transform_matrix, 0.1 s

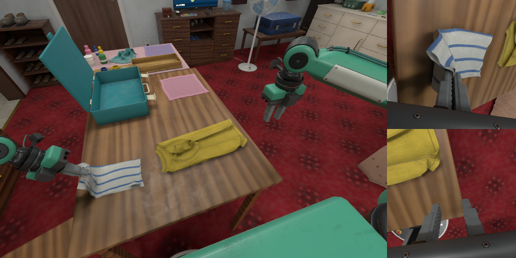R 453 -411 195, 1 -1 -100, -2 -100 1, 32. L 503 236 81, 0 -57 -82, -1 -82 57, 2. Base. Head -18 46. Camera 131 -25 571, 66 -21 -72, -31 -95 0
right matrix: 1.000 -0.025 0.006 0.453 -0.025 -1.000 -0.008 -0.411 0.007 0.007 -1.000 0.195; gripper: 0.032
left matrix: 1.000 -0.015 0.001 0.503 -0.012 -0.825 -0.566 0.236 0.009 0.566 -0.825 0.081; gripper: 0.002
base: 0.000 0.000 0.000
head: -0.310 0.797

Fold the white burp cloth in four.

right matrix: 1.000 -0.025 0.007 0.453 -0.025 -1.000 -0.007 -0.411 0.007 0.007 -1.000 0.195
left matrix: 1.000 -0.018 0.006 0.503 -0.013 -0.893 -0.449 0.222 0.013 0.449 -0.893 0.094; gripper: 0.001
